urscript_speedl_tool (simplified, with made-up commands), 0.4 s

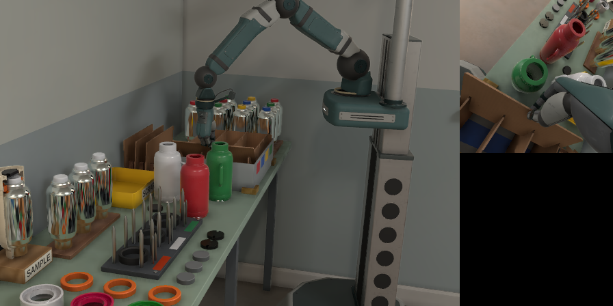R -43 537 1988, 23 80 55, -32 60 -74, 0, tips 15 41 124, 17 53 125, 6 45 63. Base. Camera 689, 1 27 96, 100 -4 0

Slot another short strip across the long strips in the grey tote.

speedl(in_tool([0.000, 0.000, 0.000, 0.00, 0.00, 0.00]), a=5)
rq_move(248)
set_thumb([-0.009, -0.059, 0.018])
set_index([-0.008, 0.058, 0.020])
set_middle([0.000, -0.003, 0.004])
set_base([0.000, 0.000, 0.000])
